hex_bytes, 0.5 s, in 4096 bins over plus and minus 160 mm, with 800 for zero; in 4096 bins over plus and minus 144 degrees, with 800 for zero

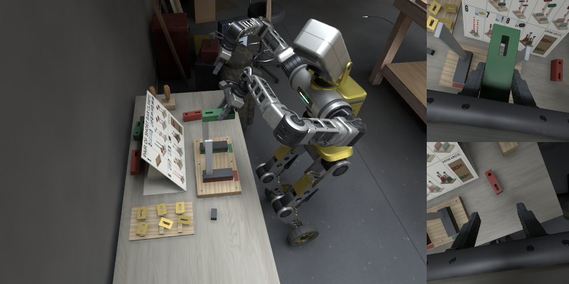R 8 774 1203, -42 91 3, 7 0 100, 61. L 20 788 886, -57 82 -8, -14 0 99, 42. Base. Camera 1102, 0 74 68, 100 1 0

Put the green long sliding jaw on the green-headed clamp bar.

80080080080080080072387E84185E7F5802816B6C800800800
